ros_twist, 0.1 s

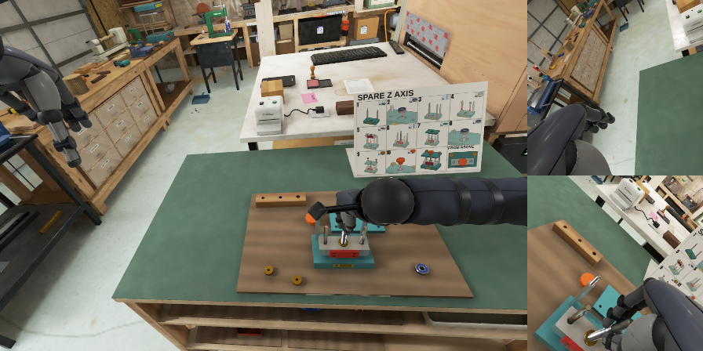R 457 -180 156, 0 0 -100, 92 -40 0, 3, tips 15 37 124, 24 54 126, 6 56 125, -10 43 57, -22 42 52. L 584 222 497, 0 0 -100, -100 0 0, 96, tips 15 12 123, 21 -106 124, 4 -106 125, -13 -107 122, -28 -104 102. Base. Camera 188 97 646, 72 -26 -64, -44 -89 -13

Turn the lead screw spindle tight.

right_twist: {linear: {x: -0.001, y: -0.003, z: 0.001}, angular: {x: 0.00, y: 0.00, z: 0.44}}
right_gripper: {position: 0.000}
right_thumb: {thumb_x: 0.000, thumb_y: -0.009, thumb_z: 0.006}
right_index: {index_x: 0.002, index_y: 0.012, index_z: 0.007}
right_middle: {middle_x: 0.003, middle_y: 0.010, middle_z: 0.008}
right_ring: {ring_x: 0.000, ring_y: 0.000, ring_z: 0.000}
right_little: {little_x: 0.000, little_y: 0.000, little_z: 0.000}
left_twist: {linear: {x: 0.000, y: 0.000, z: 0.000}, angular: {x: 0.00, y: 0.00, z: 0.00}}
left_gripper: {position: 0.096}
left_thumb: {thumb_x: 0.000, thumb_y: 0.000, thumb_z: 0.000}
left_index: {index_x: 0.000, index_y: 0.000, index_z: 0.000}
left_middle: {middle_x: 0.000, middle_y: 0.000, middle_z: 0.000}
left_ring: {ring_x: 0.000, ring_y: 0.000, ring_z: 0.000}
left_little: {little_x: 0.000, little_y: 0.000, little_z: 0.000}
cmd_vel: {linear: {x: 0.000, y: 0.000}, angular: {z: 0.00}}
